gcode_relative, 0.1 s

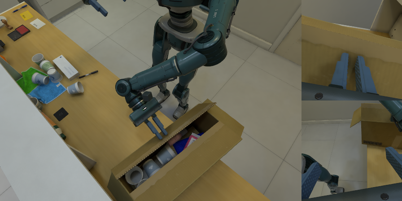R 364 -46 510, -14 83 -53, 97 21 8, 110. L 573 377 307, 12 91 -39, 99 -13 0, 14. Camera 722 512 907, -32 -37 -87, -69 73 -6

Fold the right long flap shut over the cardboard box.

T2 G91 G1 X0.7 Y9.5 Z-14.0 A-2.5 B0.6 C1.0 S13.5
